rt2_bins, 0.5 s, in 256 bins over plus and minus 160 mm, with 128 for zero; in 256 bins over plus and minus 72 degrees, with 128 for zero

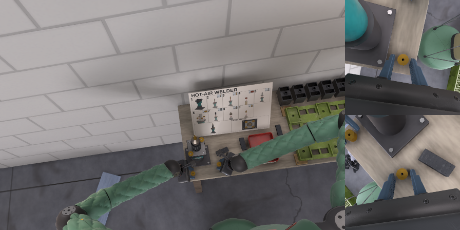R 516 -61 16, 29 32 -90, 74 -67 0, 34. L 524 100 17, -9 -42 -90, -98 21 0, 34. Camera 209 124 1621, 39 -2 -92, -32 -94 -11

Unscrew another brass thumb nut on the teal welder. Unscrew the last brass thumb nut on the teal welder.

0 134 126 156 128 128 132 176 128 130 157 128 128 128 176
